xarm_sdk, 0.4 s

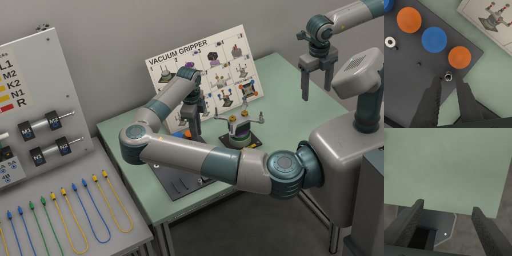R 445 -100 178, 0 0 -100, 9 -100 0, 84. L 573 319 55, -1 0 -100, 77 -64 -1, 24. Base. Camera -773 725 1355, 71 -21 -67, -37 -92 -11
right.set_servo_cartesian([445.5, -100.3, 178.2, -179.9, 0.1, 4.9])
right.set_gripper_position(557)
left.set_servo_cartesian([573.1, 318.8, 55.0, -179.7, 0.2, 50.5])
left.set_gripper_position(163)
base.move(0.0, 0.0, 0.0)

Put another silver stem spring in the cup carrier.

right.set_servo_cartesian([445.7, -100.2, 178.1, -179.9, 0.1, 4.9])
left.set_servo_cartesian([573.0, 318.4, 43.6, -179.8, 0.1, 50.4])
base.move(0.0, -0.1, 0.0)
